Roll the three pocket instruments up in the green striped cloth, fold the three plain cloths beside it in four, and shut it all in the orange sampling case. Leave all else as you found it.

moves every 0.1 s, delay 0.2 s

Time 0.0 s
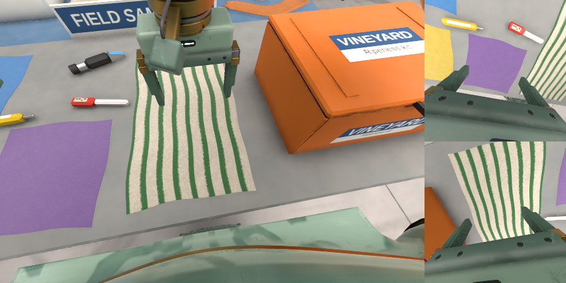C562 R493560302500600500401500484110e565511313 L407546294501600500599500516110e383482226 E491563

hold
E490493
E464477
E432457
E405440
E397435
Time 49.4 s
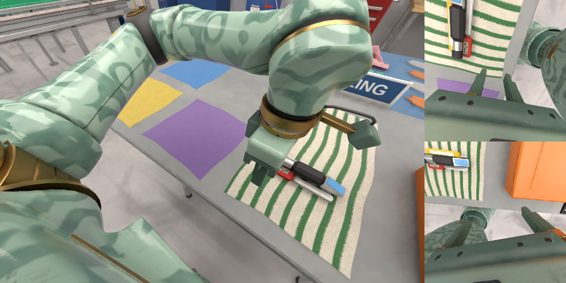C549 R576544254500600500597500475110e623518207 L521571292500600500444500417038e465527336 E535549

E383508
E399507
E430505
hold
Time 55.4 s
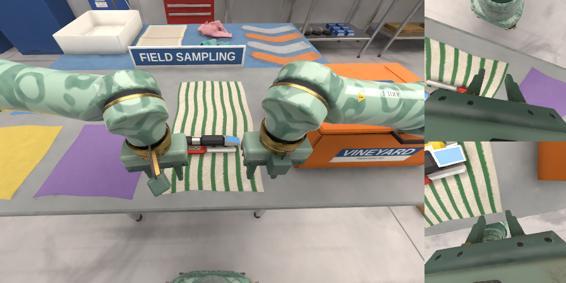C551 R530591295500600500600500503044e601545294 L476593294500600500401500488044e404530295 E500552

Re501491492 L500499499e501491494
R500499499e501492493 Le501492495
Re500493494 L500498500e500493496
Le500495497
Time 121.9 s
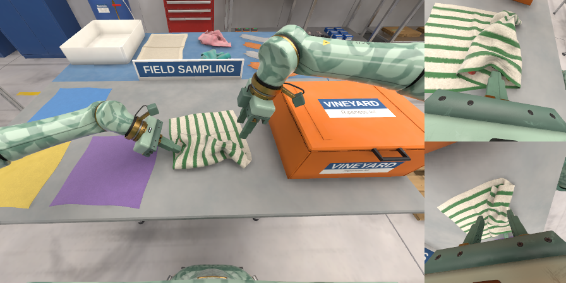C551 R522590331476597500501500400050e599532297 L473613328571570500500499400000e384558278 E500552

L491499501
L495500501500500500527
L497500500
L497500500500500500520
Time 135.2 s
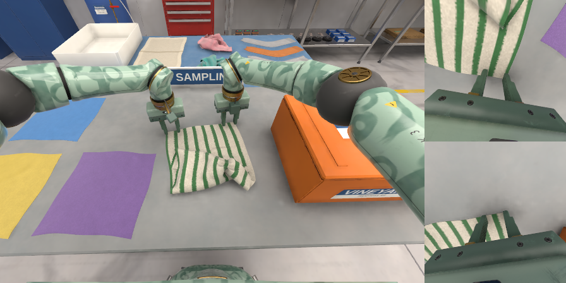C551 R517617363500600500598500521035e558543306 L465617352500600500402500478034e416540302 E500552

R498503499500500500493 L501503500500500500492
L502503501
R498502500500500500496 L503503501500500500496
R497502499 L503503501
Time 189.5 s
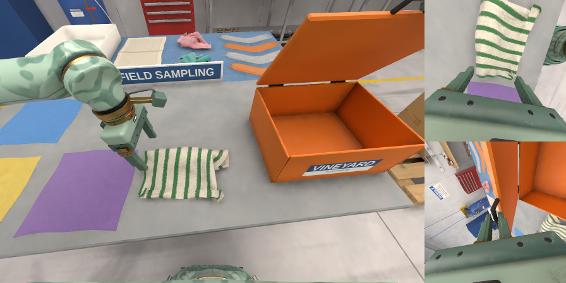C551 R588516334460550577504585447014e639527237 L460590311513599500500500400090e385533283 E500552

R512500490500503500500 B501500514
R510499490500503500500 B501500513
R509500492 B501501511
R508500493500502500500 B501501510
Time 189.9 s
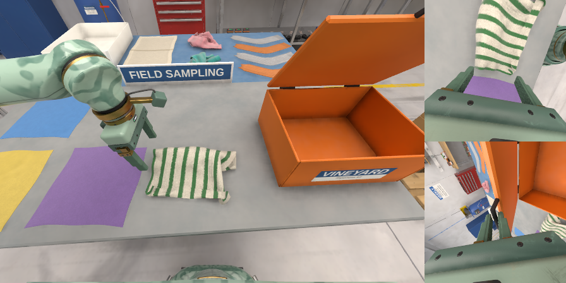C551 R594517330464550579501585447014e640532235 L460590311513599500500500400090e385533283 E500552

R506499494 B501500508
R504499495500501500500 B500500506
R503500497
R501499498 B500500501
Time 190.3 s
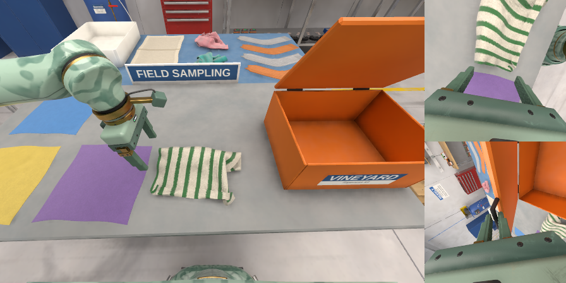C551 R597516327466550579500585447014e640535233 L460590311513599500500500400090e386533283 E500552

hold
R501500500
hold
hold
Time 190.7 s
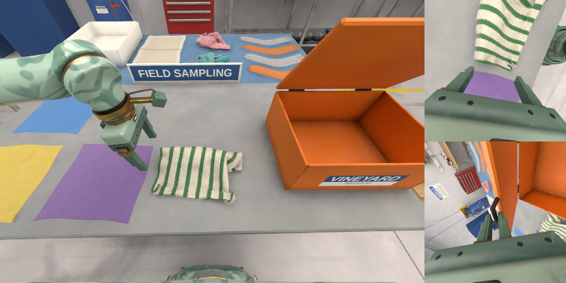C551 R597516326466550580500585447014e640535232 L460590311513599500500500400090e386533284 E500552

R500499500
R500497505
R500494510499501499500
R500491515498502499500
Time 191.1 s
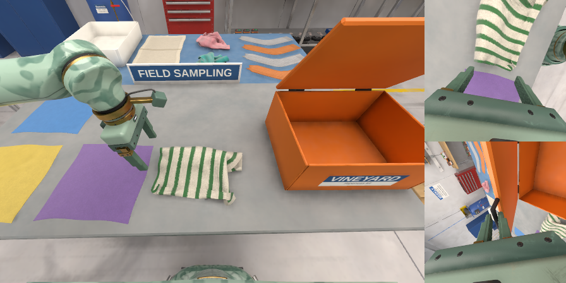C551 R598516327466550580500585447014e640535233 L460590311513599500500500400090e386533284 E500552

R500490517498502499500
R500490518498502499500
R500490519498502499500e496483516
R500490520498502499500
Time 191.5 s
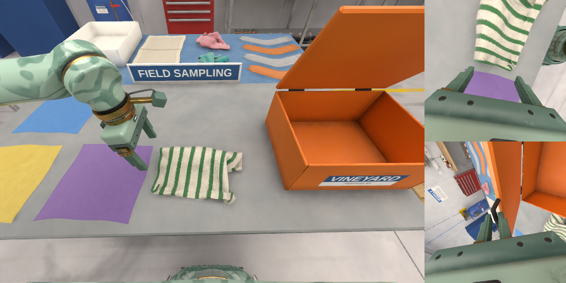C551 R598513334469553579500583444014e639525237 L460590311513599500500500400090e386533284 E500552

R500491520498502499500
R501490521499502499500
R501491521498502499500
R501492522498502499500
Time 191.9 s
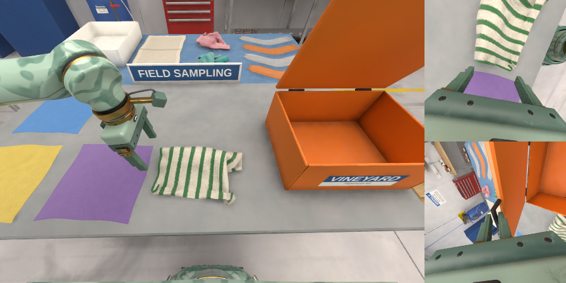C551 R598509342471556577500581441014e637520242 L460590311513599500500500400090e386533284 E500552

R500493523498502499500
R500494522498501499500
R500495521498501499500
R501496521498502499500
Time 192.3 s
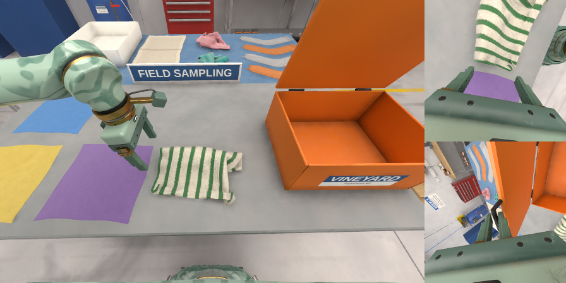C551 R598506352474560576500578438014e632511252 L460590311513599500500500400090e386533284 E500552

R501496521498502499500
R501497520498502499500
R500498519499502499500
R500498517499501499500
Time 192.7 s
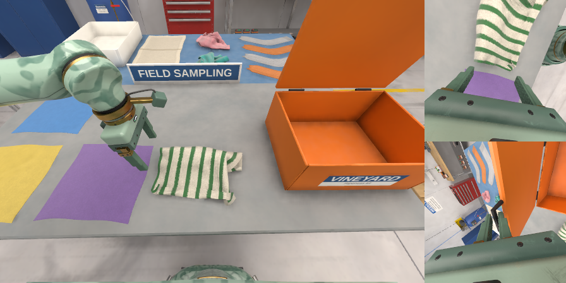C551 R598505361476563574500576435014e627506259 L460590311513599500500500400090e386533284 E500552

R500498514499501499500
R500498508
R500499503
hold
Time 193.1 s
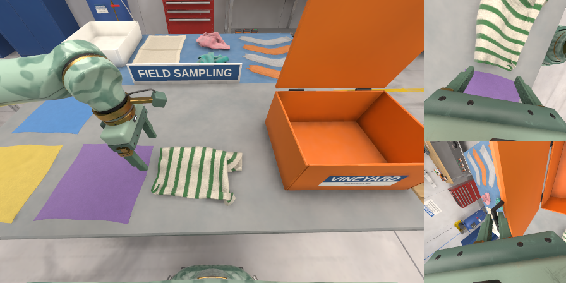C551 R598505367478565573500575433014e623503264 L460590311513599500500500400090e386533284 E500552

hold
R500499500500500500497
hold
R500498500500500500497
R500498499
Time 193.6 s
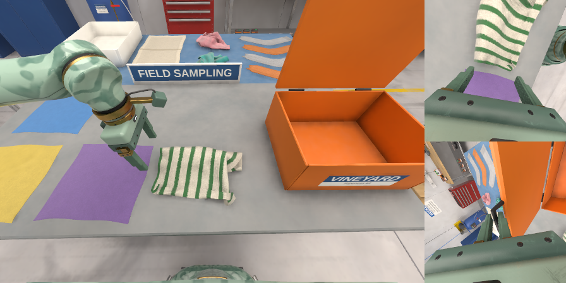C551 R598505367478565573500575433012e623503264 L460590311513599500500500400090e386533284 E500552

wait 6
R500496498
R501495498
hold
hold
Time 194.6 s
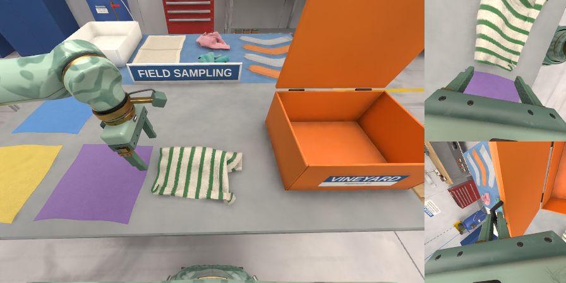C551 R598505367478565573500574433010e623503264 L460590311513599500500500400090e386533283 E500552

hold
hold
R500496500
R500497501
R499497502501501500500
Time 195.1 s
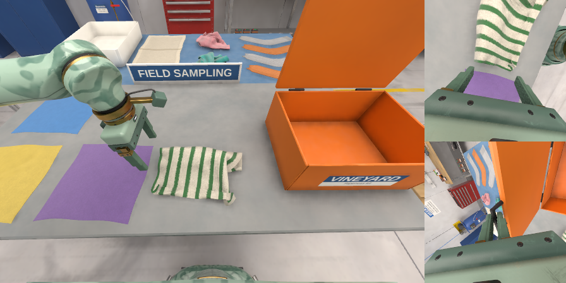C551 R598504367478565572500574433010e622503264 L460590311513599500500500400090e386533283 E500552

R499499498500500500500
R499498497
hold
hold
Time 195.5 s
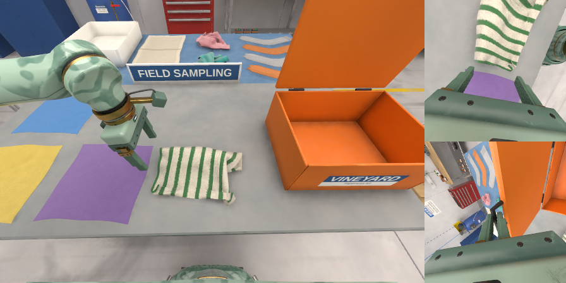C551 R598504368479566572501574433010e622503265 L460590311513599500500500400090e386533283 E500552

hold
hold
R499499499500500500500
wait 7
R499499499500500500505
hold
hold
hold
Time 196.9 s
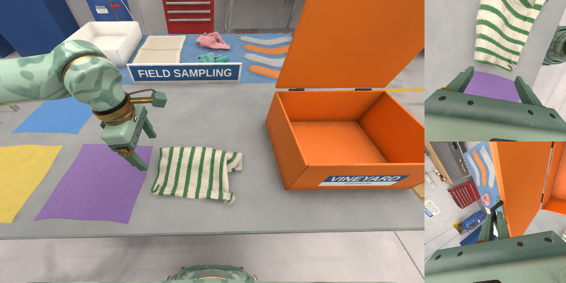C551 R598504368479566572501574433015e622503265 L460590311513599500500500400090e386533284 E500552

hold
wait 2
R500501500501500501500
hold
hold
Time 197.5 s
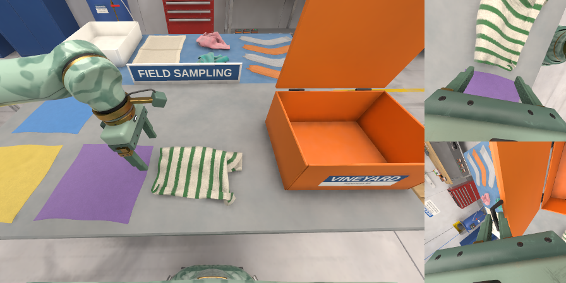C551 R598505368478565573500574433015e622503265 L460590311513599500500500400090e386533284 E500552

hold
hold
R500499500500501500500
R500499501
R500498502
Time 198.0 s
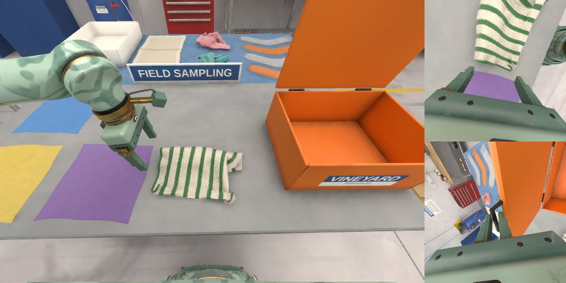C551 R598505368478565573500575433015e622503265 L460590311513599500500500400090e386533284 E500552

R500499503
R500500504
R500500505
R500500505501501499500
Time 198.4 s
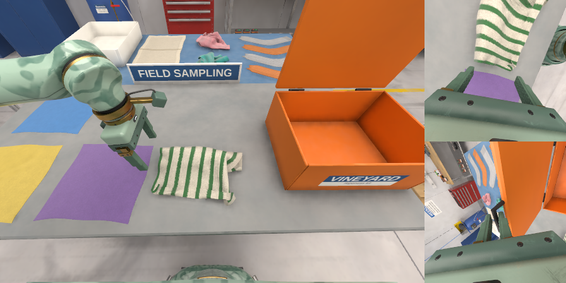C551 R598505369479565573500575433015e621503266 L460590311513599500500500400090e386533284 E500552

R500499505
R500499505
R500499506
R500499506
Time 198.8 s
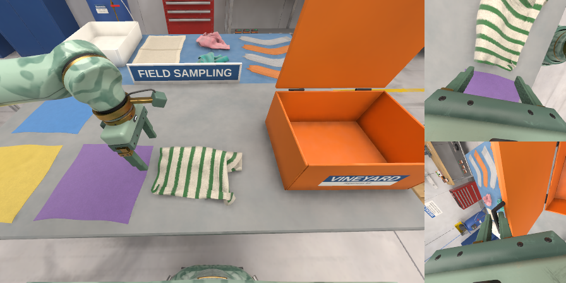C551 R598505371480565573500575434016e621503267 L460590311513599500500500400090e386533284 E500552

R500500506500501500500
R501500506
R501500506
R501500506
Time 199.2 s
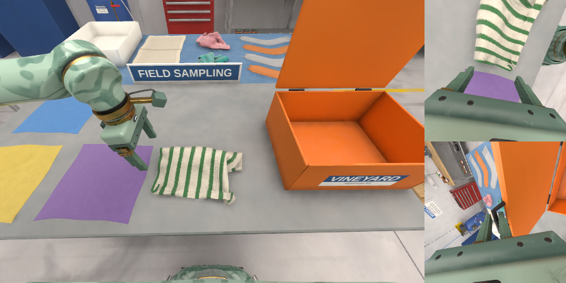C551 R598505374480565573499575434015e619502270 L460590311513599500500500400090e386533284 E500552

R500500505
R500500505
R500500506500501499500
R500500506
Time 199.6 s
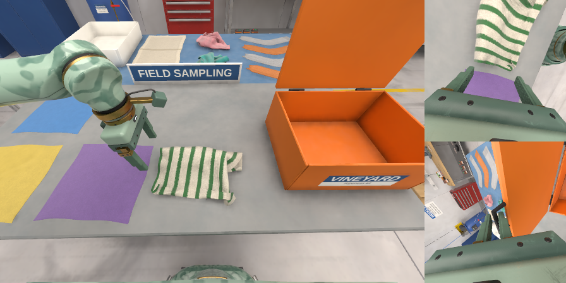C551 R598505376480565573499575434015e617502272 L460590311513599500500500400090e386533284 E500552

R500500506
R500500505
R500500505
R500500506
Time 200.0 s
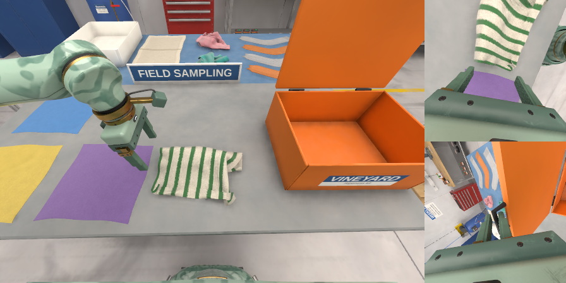C551 R598505379481565573499575434015e615502274 L460590311513599500500500400090e386533284 E500552

R500500506501501500500
R500500506
R500500505500501499500
R500500506
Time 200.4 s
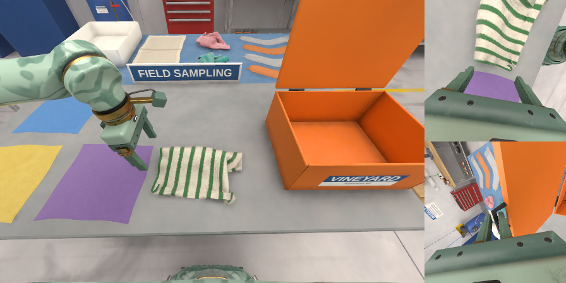C551 R598506381482565574499575434015e614502275 L460590311513599500500500400090e386533284 E500552

R500500506
R500500505
R500500505
R500501505
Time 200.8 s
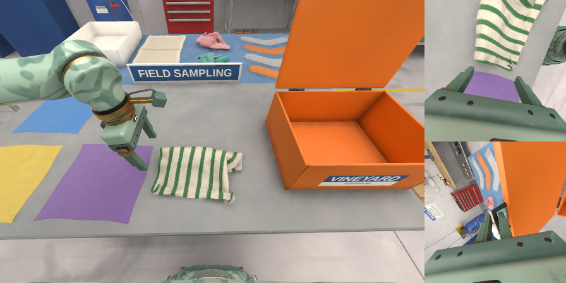C551 R598506384483565574499575434015e611501278 L460590311513599500500500400090e386533284 E500552

R500501506
R500500506500501499500
R500500505
R500500505
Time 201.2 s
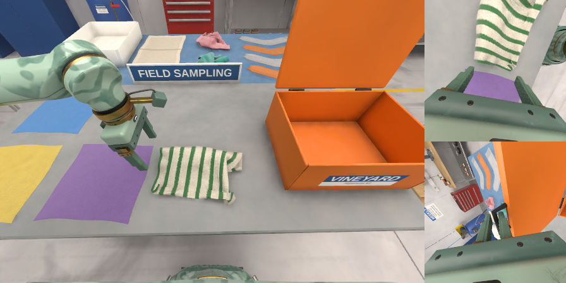C551 R598507386483565574499575434016e609501280 L460590311513599500500500400090e386533284 E500552

R500501505
R501501507
R501501507
R500499498
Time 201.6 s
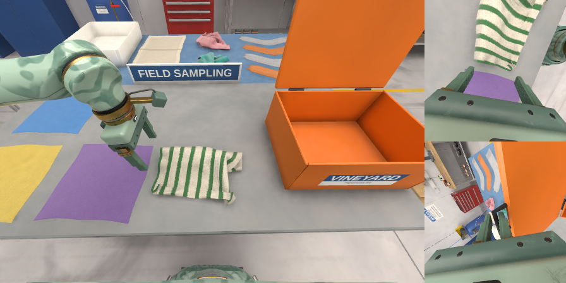C551 R599507388484566574500575433016e607502282 L460590311513599500500500400090e386533284 E500552

hold
hold
hold
hold
